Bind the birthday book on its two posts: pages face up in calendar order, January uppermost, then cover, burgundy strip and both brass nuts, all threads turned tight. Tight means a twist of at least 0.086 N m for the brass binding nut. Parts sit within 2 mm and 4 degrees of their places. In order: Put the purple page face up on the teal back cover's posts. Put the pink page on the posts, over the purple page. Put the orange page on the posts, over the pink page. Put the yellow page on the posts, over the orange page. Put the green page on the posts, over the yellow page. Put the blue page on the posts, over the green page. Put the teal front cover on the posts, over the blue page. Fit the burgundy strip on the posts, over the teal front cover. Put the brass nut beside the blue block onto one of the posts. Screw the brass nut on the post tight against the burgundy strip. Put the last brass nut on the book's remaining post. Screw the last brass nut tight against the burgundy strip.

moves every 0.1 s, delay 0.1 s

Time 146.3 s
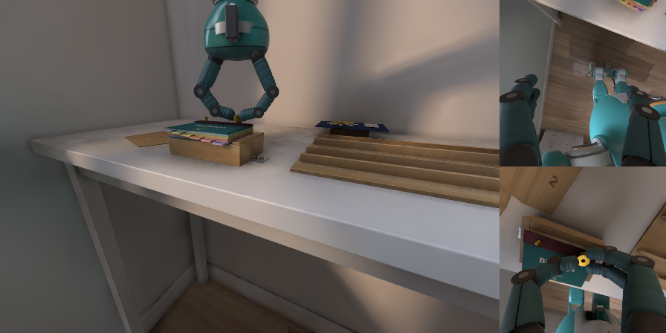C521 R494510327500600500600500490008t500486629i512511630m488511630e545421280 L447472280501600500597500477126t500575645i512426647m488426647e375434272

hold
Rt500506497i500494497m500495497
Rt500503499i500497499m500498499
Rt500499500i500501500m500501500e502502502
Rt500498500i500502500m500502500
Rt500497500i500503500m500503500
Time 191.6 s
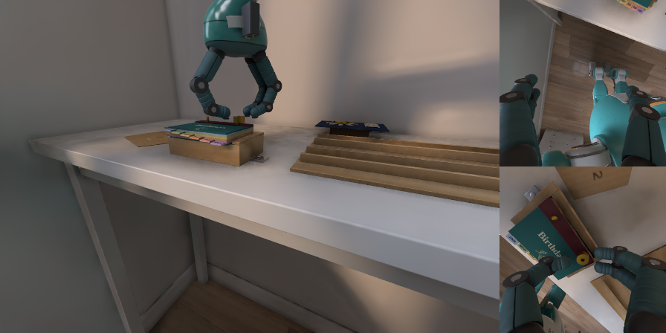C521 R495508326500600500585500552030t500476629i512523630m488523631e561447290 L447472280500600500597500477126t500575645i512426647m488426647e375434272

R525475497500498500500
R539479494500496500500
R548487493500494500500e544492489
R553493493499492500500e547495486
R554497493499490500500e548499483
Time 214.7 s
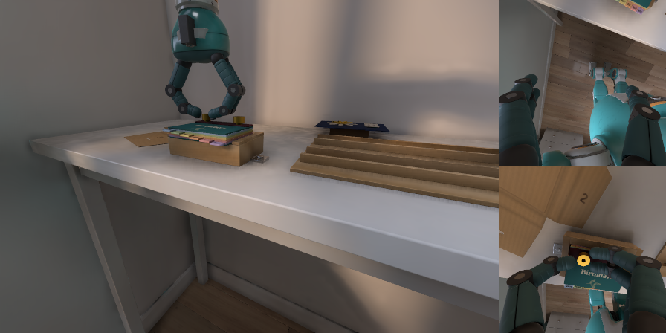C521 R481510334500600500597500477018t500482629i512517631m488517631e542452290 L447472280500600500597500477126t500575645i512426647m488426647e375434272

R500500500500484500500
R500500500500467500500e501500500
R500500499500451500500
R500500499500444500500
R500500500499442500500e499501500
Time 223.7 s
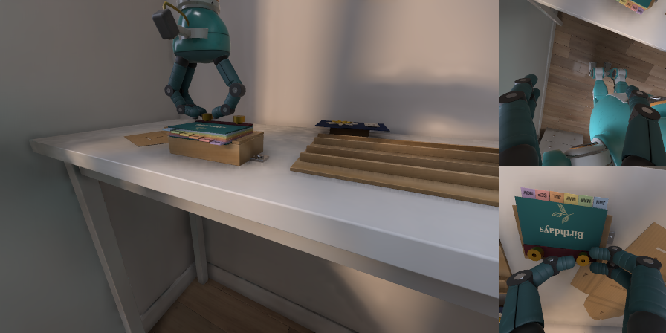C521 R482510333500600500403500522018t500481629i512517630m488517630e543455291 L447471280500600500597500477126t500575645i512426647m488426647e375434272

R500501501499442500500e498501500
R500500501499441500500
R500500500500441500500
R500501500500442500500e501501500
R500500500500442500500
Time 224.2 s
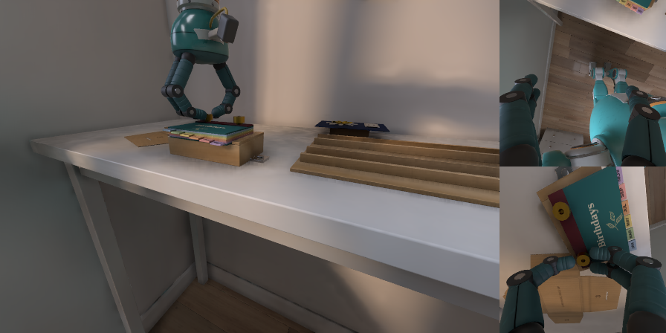C521 R482510334500600500434500425018t500481629i512517630m488517630e543457291 L447472280500600500597500477126t500575645i512426647m488426647e375434272

R499499501500441500500
R499500500500441500500e499501500
R499500500500442500500t500505500i500497500m500496500
R500499500500442500500t500506500i500496500m500495500
R500500500500446499500e500499499
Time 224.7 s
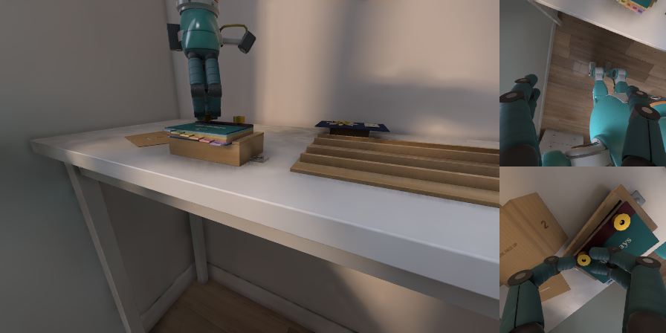C521 R481510334500600500535500406015t500483629i512516630m488515630e542457291 L447472280500600500597500477126t500575645i512426647m488426647e375434272

R500500500500466499500t500504500i500496500m500495500
R500500500500487500500t500498500i500496500m500500501
Ri500496501
Rt500501499i500499500m500498499
Rt500506497i500499498m500496497
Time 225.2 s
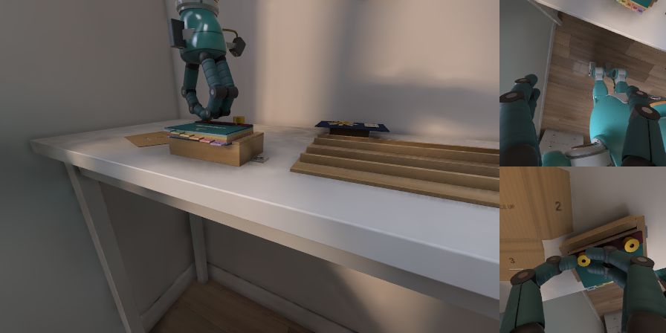C521 R481510334500600500569500428010t500484629i512511631m488513631e542457291 L447472280500600500597500477126t500575645i512426647m488426647e375434272

Rt500508496i500498497m500495497
Rt500504498i500499499m500497498
R500501500i500498499m500496498
R500502500500503500500t500504498i500497499m500495498
R500502500500518500500t500505497i500496498m500494497
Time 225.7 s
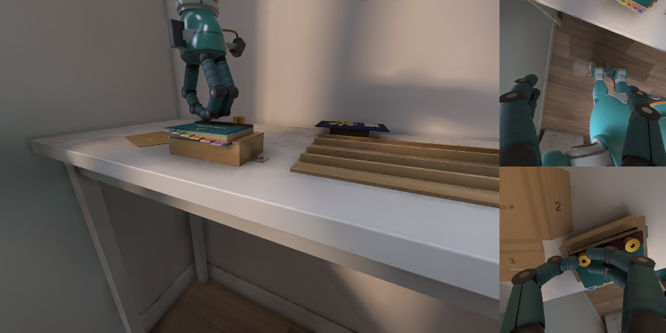C521 R481510334500600500569500428008t500487629i512512630m488512630e542457291 L447472280500600500597500477126t500575645i512426647m488426647e375434272

R500502500500535500500t500506497
R500502500500544500500t500507497i500495498m500493497
R500502500500546500500t500507496i500495497m500492496
R500502500500546500500
R500502500501546500500
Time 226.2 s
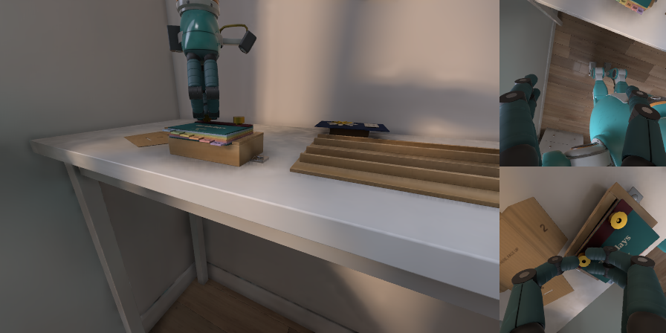C521 R481510334500600500509500400008t500487629i512512630m488512630e542458291 L447472280500600500597500477126t500575645i512426647m488426647e375434272

R500502500501546500500
R500502500500547500500
R500502500500547500500
R500502500500546500500
R499502500500546500500
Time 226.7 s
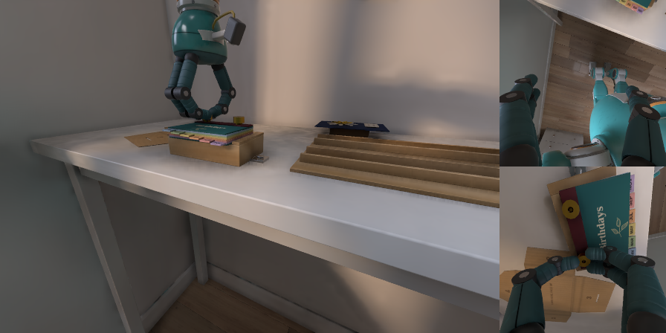C521 R482510334500600500432500427008t500487629i512512630m488512630e542459291 L447472280500600500597500477126t500575645i512426647m488426647e375434272

R499502500500546500500
R499502500500546500500
R500501500501546500500
R500502500501545500500
R500502500500546500500
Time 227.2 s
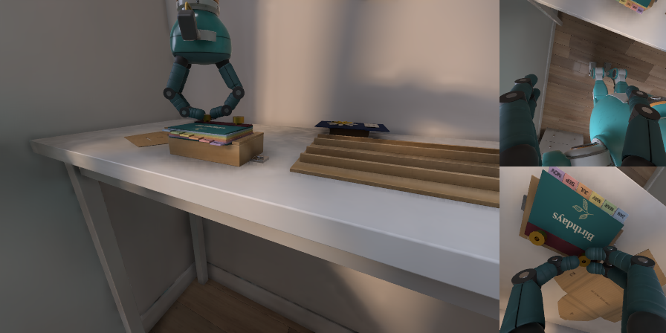C521 R482510333500600500400500502008t500487629i512511630m488512630e542460291 L447472280500600500597500477126t500575645i512426647m488426647e375434272

R500502500500546500500
R500502500500546500500
R500502500500545500500
R500502500500545500500
R500502501500546500500
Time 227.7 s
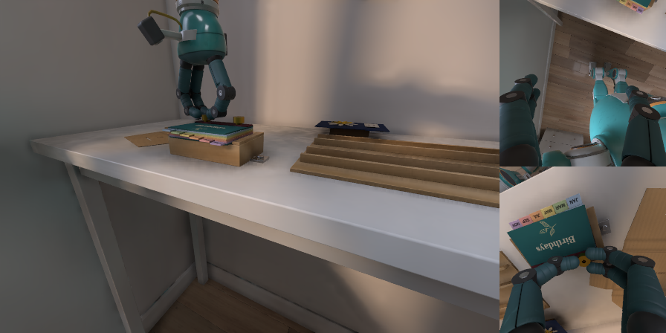C521 R482511333500600500434500575008t500487629i512512630m488512630e542461291 L447472280500600500597500477126t500575645i512426647m488426647e375434272

R500502501500546500500
R500502500500546500500
R500502500500546500500
R500502501500546500500
R500502501500546501500
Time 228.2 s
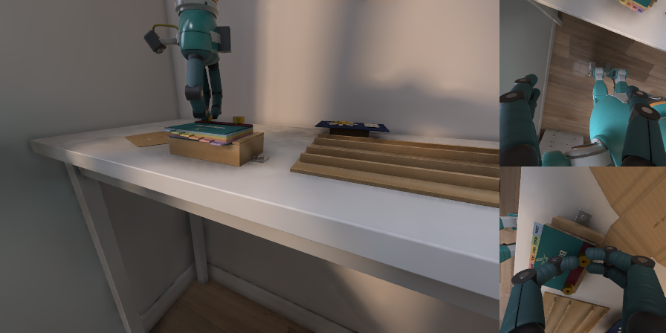C521 R481511333500600500512500599008t500487628i512511630m488512630e542463291 L447472280500600500597500477126t500575645i512426647m488426647e375434272

R500502501500546501500
R500502500500546500500
R500502500500546500500
R500502500500544500500
R500502500500534500500
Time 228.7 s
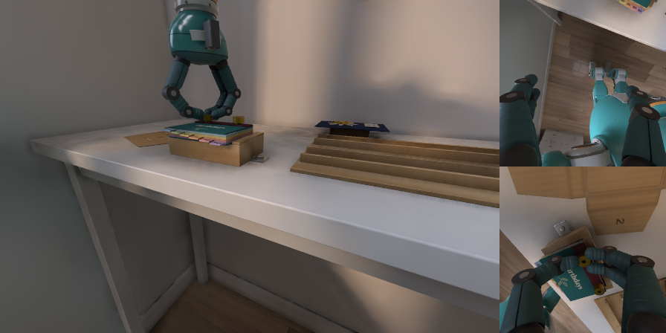C521 R481511333500600500582500558008t500487628i512511629m488513630e541465291 L447472280500600500597500477126t500575645i512426647m488426647e375434272

R500500500500498500500
hold
hold
Rt500506498i500494497
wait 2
R500501500t500510495i500492495m500489494
R500502500t500511494i500491494m500488493
R500503500i500490494
R500504500499500500500t500513492i500489493m500486491
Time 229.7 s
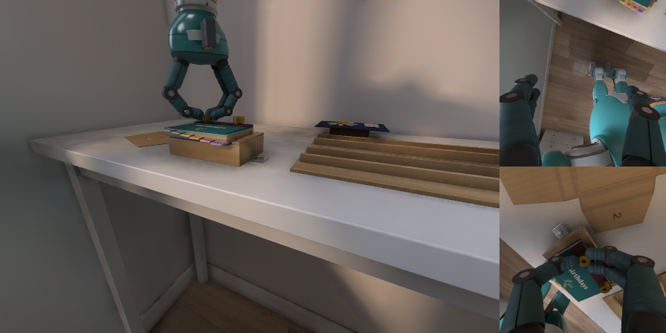C521 R481511333500600500585500553007t500487629i512511630m488512630e541465291 L447472280500600500597500477126t500575645i512426647m488426647e375434272

R500504500499503500500t500515491i500487492m500485490
R500503500500507500500t500516490m500484490
R500503500500510500500i500486492
R500503500500511500500
R500504500500511500500
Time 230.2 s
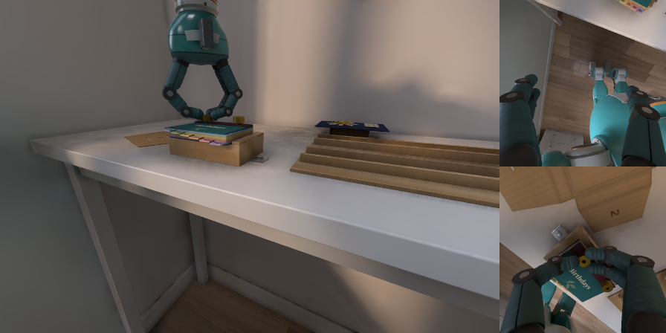C521 R481511334500600500590500544007t500487629i512511629m488512630e541466291 L447472280500600500597500477126t500575645i512426647m488426647e375434272

R500504500499511500500
R500503500499511500500
R500503500500511500500
R500503500500512500500
R500504500500512501500
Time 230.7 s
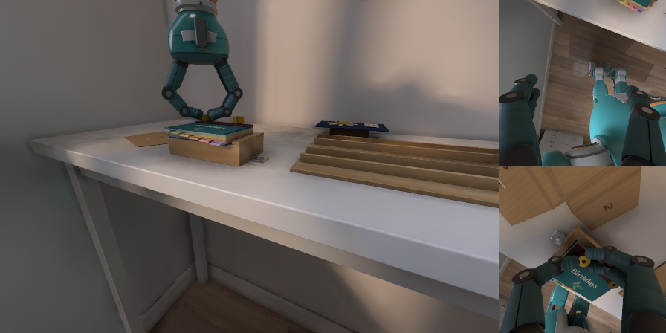C521 R481511334500600500597500526007t500487629i512511630m488512630e540466291 L447472280500600500597500477126t500575645i512426647m488426647e375434272

R500503500500511501500
R500503500499511500500
R500503500499512500500
R500504500500512500500
R500503500500511500500
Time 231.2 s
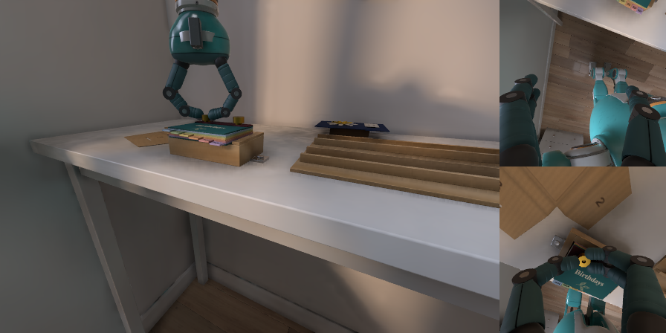C521 R481511334500600500600500506007t500487629i512511629m488512630e540467291 L447472280500600500597500477126t500575645i512426647m488426647e375434272

R499503500500511500500
R499503500500511500500
R500503500500512500500
R500503500500512500500
R499503500500511501500
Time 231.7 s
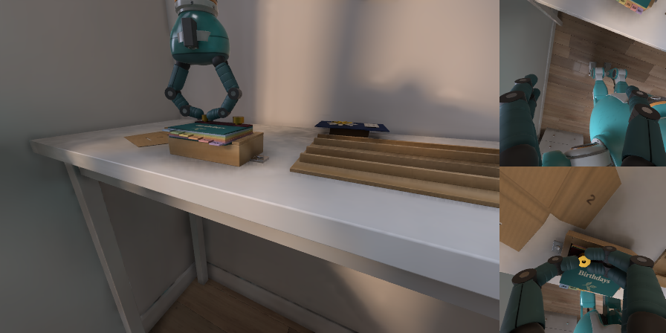C521 R481511334500600500599500487007t500487629i512511630m488513630e540467291 L447472280500600500597500477126t500575645i512426647m488426647e375434272

R499503500500508501500
hold
hold
R499503500499501500500
Rm500483489
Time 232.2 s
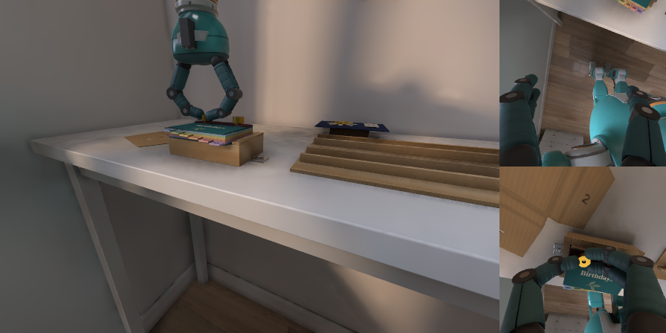C521 R481511334500600500598500479007t500487629i512511630m488513630e540468291 L447472280500600500597500477126t500575645i512426647m488426647e375434272

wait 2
R500501500
R499502500t500512493i500490494m500486492
Rt500504498i500496498m500495498
Rt500499500i500501500m500501500
Rt500498500i500502500m500502500
Rt500496500i500504500m500503500
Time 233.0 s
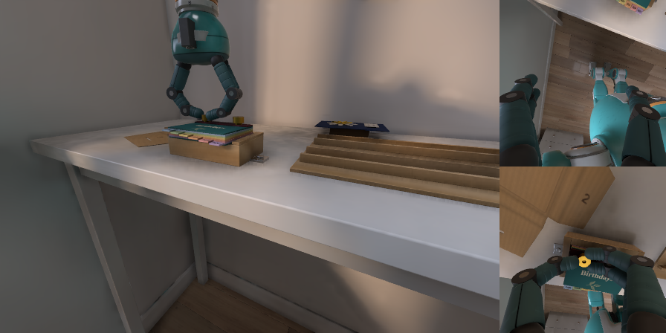C521 R481511334500600500598500478009t500486629i512511629m488514631e540467291 L447472280500600500597500477126t500575645i512426647m488426647e375434272

R500501500t500495500i500505500m500504500
Rt500491501i500511501m500509500
Ri500509501
Rt500495500m500505500
hold
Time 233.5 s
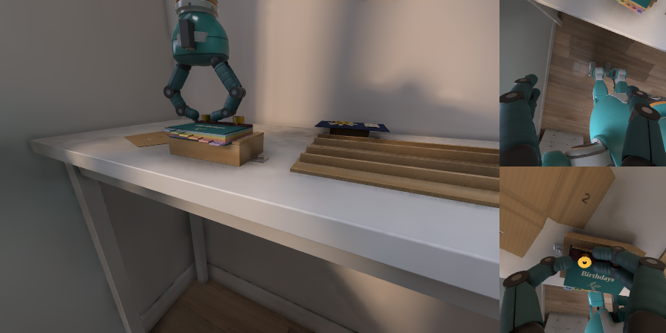C521 R481511334500600500598500478027t500477630i512521630m488522631e540468291 L447472280500600500597500477126t500575645i512426647m488426647e375434272

hold
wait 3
R500499500
R500496500
R500492500
R500486500
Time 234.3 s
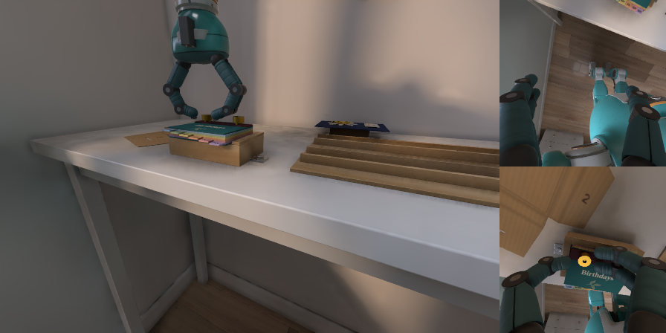C521 R481510334500600500598500478030t500476629i512523631m488523631e540467291 L447472280500600500597500477126t500575645i512426647m488426647e375434272

R500479499
R498470497500495500500
R496464494500490500500
R493462488500486500500e496472497
R492464484500484499500e497466496
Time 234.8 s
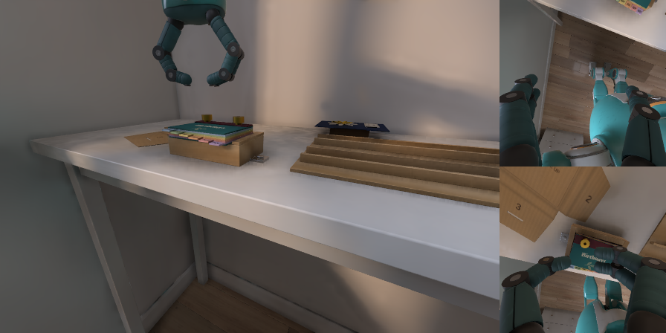C521 R480495332499600500599500488030t500476629i512523631m488523631e538460290 L447472280500600500597500477126t500575645i512426647m488426647e375434272

R491470482500485499500e498467495
R490476482500487500500e499472495
R492483486500492500500e498481495
R495490491499496500500e499488496
R498496495
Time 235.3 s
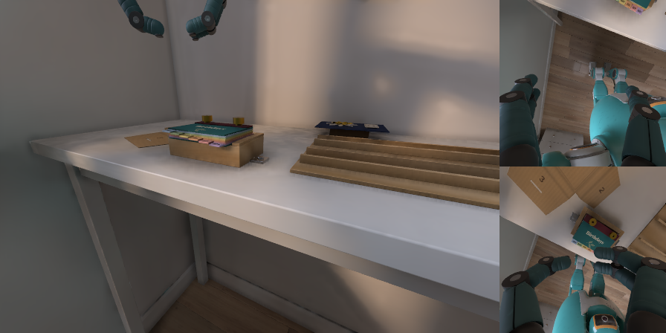C521 R475482324500600500600500510030t500476629i512523631m488523631e537445288 L447472280500600500597500477126t500575645i512426647m488426647e375434272

R500498499
hold
hold
hold
hold
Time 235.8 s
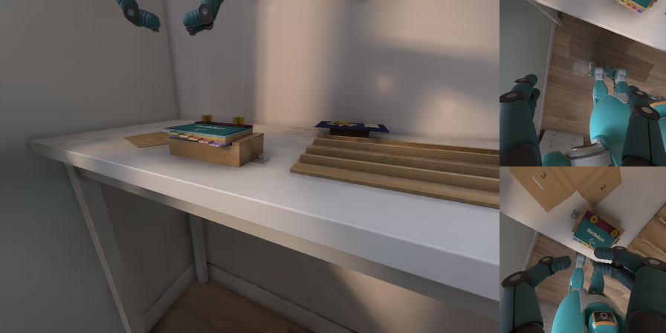C521 R475481323500600499599500510030t500476629i512523631m488523631e537443287 L447472280500600500597500477126t500575645i512426647m488426647e375434272

hold
hold
hold
hold
hold
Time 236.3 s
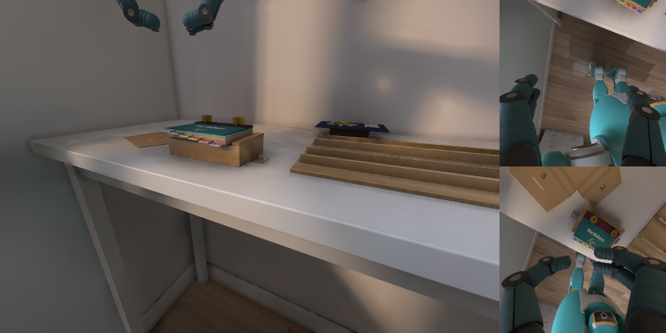C521 R475481323500600499599500510030t500476629i512523631m488523631e537443287 L447472280500600500597500477126t500575645i512426647m488426647e375434272

done
